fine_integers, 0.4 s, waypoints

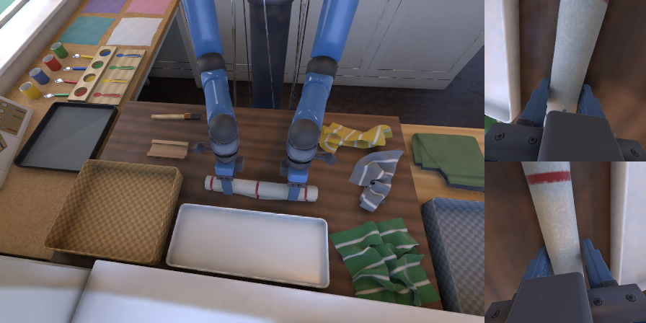R 564 -74 845, 25 1 -97, 97 0 25, 49. L 565 126 844, 26 0 -97, -97 1 -26, 44. Base. Camera 858 51 1540, -47 -12 -87, -13 99 -6
56429,-7364,84517,20907,20840,2763,4885,56497,12628,84448,-20714,20875,-2700,4400,0,0,0

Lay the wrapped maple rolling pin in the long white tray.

56448,-7361,84482,20912,20837,2760,2961,56441,12628,84496,-20712,20871,-2706,2998,-1,-3,0
